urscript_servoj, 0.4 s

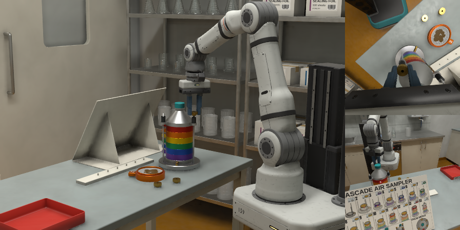R joints 89 13 105 1 63 -167, 74 -471 223, 1 0 -100, 98 -21 1, 24. Torso joints 430. Base. Camera 1144 1181 621, -50 -84 -20, -86 51 0
servoj([1.5458, 0.2186, 1.8270, 0.0091, 1.0918, -2.9090])
rq_move(199)
set_torso([0.430])
set_base([0.000, 0.000, 0.0000])

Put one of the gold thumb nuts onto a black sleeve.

servoj([1.5453, 0.2227, 1.8353, 0.0088, 1.0791, -2.7995])
rq_move(218)
set_base([0.000, 0.000, -0.0002])
